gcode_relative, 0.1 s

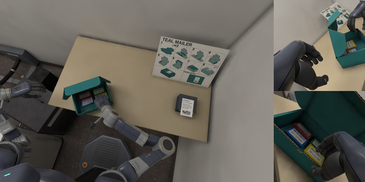R 424 13 942, 13 16 -98, 64 74 20, 36, tips 15 21 124, 21 72 126, 4 73 125, -12 73 122, -28 75 109. L 393 362 1023, 21 -44 -87, -66 59 -46, 37, tips 15 -21 124, 21 -72 125, 4 -72 125, -12 -73 122, -27 -75 109. Base. Camera 263 -257 1883, 31 7 -95, 23 -97 0

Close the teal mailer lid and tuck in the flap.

T1 G91 G1 X0.0 Y-0.1 Z-10.9 A-0.1 B-0.1 C0.1 S36.3
T2 G91 G1 X0.0 Y0.0 Z0.0 A0.0 B0.0 C0.0 S36.7
